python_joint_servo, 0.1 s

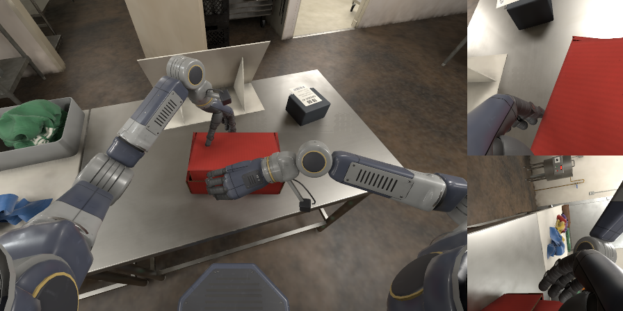R joints 53 67 -105 115 102 -35 -94, 354 25 115, 45 51 -73, -61 78 17, 44, tips 17 17 124, 21 76 125, 4 76 126, -13 76 122, -27 78 109. L joints 13 58 -48 70 53 -92 0, 534 40 96, -35 7 -93, -70 64 31, 96, tips 16 11 123, 22 -105 125, 4 -104 126, -12 -104 122, -28 -103 103. Torso joints 514. Base. Head 0 55. Camera 105 -1 604, 57 0 -82, 0 -100 0
right.servo_j([0.921, 1.178, -1.829, 2.015, 1.783, -0.608, -1.647])
right.gripper.move(0.044)
right.move_thumb(0.017, 0.017, 0.124)
right.move_index(0.021, 0.076, 0.125)
right.move_middle(0.004, 0.076, 0.126)
right.move_ring(-0.013, 0.076, 0.122)
right.move_little(-0.027, 0.078, 0.109)
left.servo_j([0.233, 1.013, -0.845, 1.228, 0.933, -1.612, -0.001])
left.gripper.move(0.096)
left.move_thumb(0.016, 0.011, 0.123)
left.move_index(0.022, -0.105, 0.125)
left.move_middle(0.004, -0.104, 0.126)
left.move_ring(-0.012, -0.104, 0.122)
left.move_little(-0.028, -0.103, 0.103)
torso.move(0.514)
base.move(0.000, 0.000, 0.000)
head.move(0.001, 0.961)

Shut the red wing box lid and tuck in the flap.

right.servo_j([0.938, 1.203, -1.856, 2.085, 1.728, -0.575, -1.573])
right.gripper.move(0.046)
right.move_thumb(0.012, 0.015, 0.124)
right.move_index(0.021, 0.075, 0.125)
left.servo_j([0.291, 0.935, -0.848, 1.325, 0.899, -1.543, -0.010])
left.move_thumb(0.015, 0.009, 0.124)
left.move_index(0.021, -0.105, 0.125)
left.move_middle(0.004, -0.104, 0.125)
left.move_ring(-0.012, -0.105, 0.122)
left.move_little(-0.028, -0.104, 0.103)
torso.move(0.515)
